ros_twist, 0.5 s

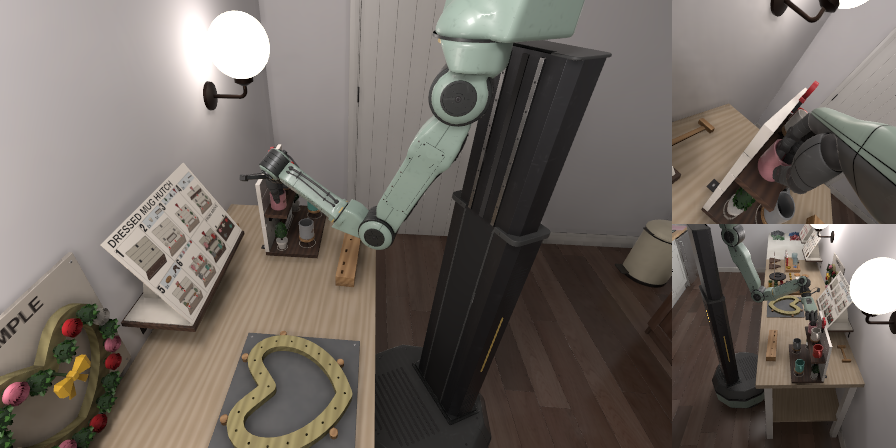R 391 -478 246, -3 -18 -98, -30 -94 18, 7, tips 19 44 148, 31 70 150, 9 70 150, -14 52 67. Base. Camera 586 603 896, -29 -76 -58, -93 36 -1

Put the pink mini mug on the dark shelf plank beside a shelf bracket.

twist: {linear: {x: 0.000, y: 0.000, z: 0.009}, angular: {x: 0.00, y: 0.00, z: 0.00}}
gripper: {position: 0.017}
thumb: {thumb_x: 0.000, thumb_y: -0.006, thumb_z: 0.000}
index: {index_x: 0.000, index_y: 0.004, index_z: 0.000}
middle: {middle_x: -0.002, middle_y: 0.004, middle_z: 0.000}
ring: {ring_x: 0.002, ring_y: -0.005, ring_z: 0.021}
cmd_vel: {linear: {x: 0.000, y: 0.000}, angular: {z: 0.000}}
